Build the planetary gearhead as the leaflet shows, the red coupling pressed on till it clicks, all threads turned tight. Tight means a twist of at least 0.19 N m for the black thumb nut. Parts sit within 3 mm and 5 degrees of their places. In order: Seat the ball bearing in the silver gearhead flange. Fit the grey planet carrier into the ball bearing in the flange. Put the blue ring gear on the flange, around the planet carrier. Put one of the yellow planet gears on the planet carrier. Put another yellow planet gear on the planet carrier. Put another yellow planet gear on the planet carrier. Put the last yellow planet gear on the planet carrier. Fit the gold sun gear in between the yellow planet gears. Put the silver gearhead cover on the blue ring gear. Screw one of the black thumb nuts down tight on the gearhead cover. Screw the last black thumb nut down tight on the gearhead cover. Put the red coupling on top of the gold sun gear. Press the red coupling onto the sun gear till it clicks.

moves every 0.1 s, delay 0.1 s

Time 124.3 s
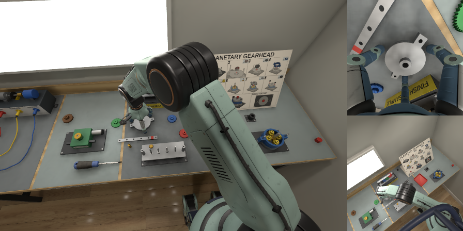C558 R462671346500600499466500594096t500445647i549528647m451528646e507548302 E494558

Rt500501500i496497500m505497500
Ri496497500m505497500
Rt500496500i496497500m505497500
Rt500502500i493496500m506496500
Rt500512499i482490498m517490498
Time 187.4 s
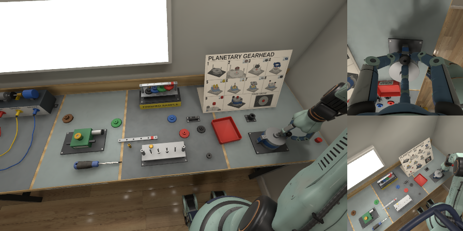C558 R631653322499600500470500404029t500477647i520512646m481511646e588523285 E494558

R500500500500452499500t500499500m499500500
R500500500500455500500
R500500500500460500500
R500500500500472500500
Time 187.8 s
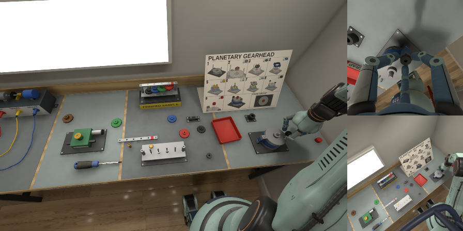C558 R631653322500600500539500408031t500477647i520512646m479512646e588523285 E494558

R500500500500488500500
R500500500500497500500
hold
hold
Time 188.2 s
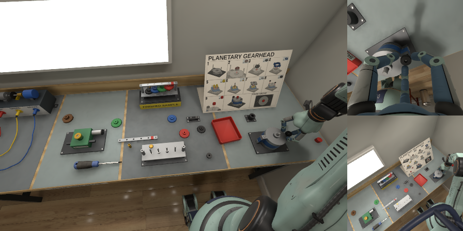C558 R631653322499600500561501421031t500476647i520512646m479512646e588523285 E494558

hold
R500500501t500505500i497498500m504498500
hold
Rt500505500i497498500m504498500
Rt500505500i501500500m504498500
Rt500505500i501500500m504498500
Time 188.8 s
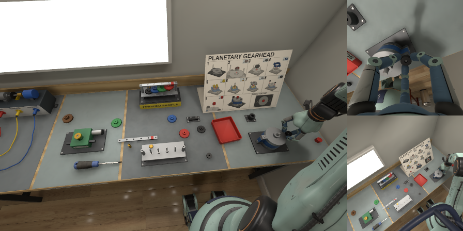C558 R631653322499600500561501421023t500482647i518511647m483510646e588523285 E494558

Rt500501500m502499500
Rt500508496i488493495m510494495
Rt500514492i481489490m518489489
Rt500516491i479488488m520488487
Rt500517491i479488487m521488486
Rt500517491i478487487m521487486
Rt500517490m522487485
Rt500518490i477487486
hold
Rt500519489i476486485m523486484
R500500500500501500500i476486484m524485483
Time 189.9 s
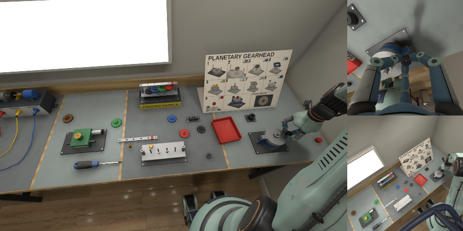C558 R631653322499600500561501421018t500485646i517510646m486508646e589523286 E494558

R500500500500509500500t500520489i475485484
R500499500500518500500t500520488i474485483m525485482
R500499500500522500500t500521488m525484481
R500500500500522500500t500523486i470486480m526481479
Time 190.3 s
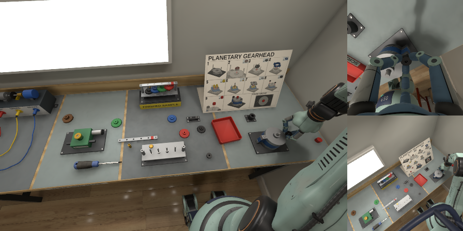C558 R631653322499600500546500411018t500485646i518508646m487510645e588523286 E494558

R500499500500514500500i468488480m525480479
Ri467490479
Ri466491479m524481480
hold
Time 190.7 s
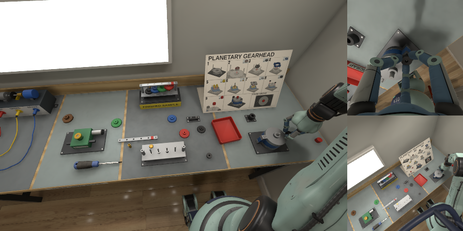C558 R630653322500600500531500405017t500485645i520506646m488509645e588523286 E494558

hold
R501499500500513500500i465492479m523480481
R501499500500523500500
R501500499500517500500
Ri464493479
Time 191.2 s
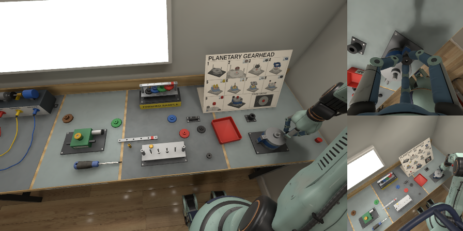C558 R631653322500600500512500401017t500485645i520506646m488508645e588523286 E494558

R501499499
Ri463494478
hold
hold
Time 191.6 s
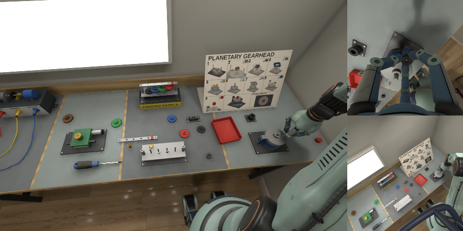C558 R631653322500600500509500400017t500485645i520506646m488508645e588523286 E494558

Rt500512494i479495491m512489492
R501498499t500499500i500499500m501500500
R501497499t500498500i502501500m498501500
R501497499t500496500i503502500m497502500
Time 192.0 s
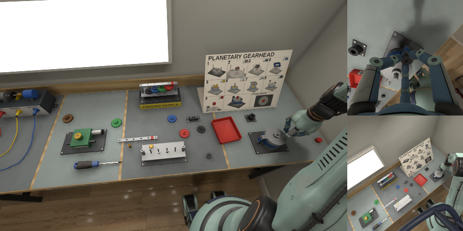C558 R631652322500600500509500400020t500483646i522505647m487509646e588523286 E494558

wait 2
Ri499500500
R500500500
R500498500
R500488500
